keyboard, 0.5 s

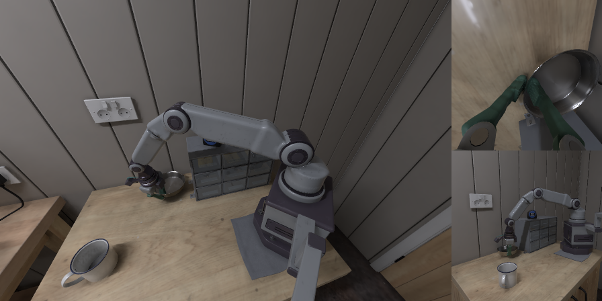R -281 530 432, 4 98 21, 21 -21 95, 3. Camera 565, 0 57 82, 100 0 0

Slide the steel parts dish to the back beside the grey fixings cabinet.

> a2 r1 w10 x3
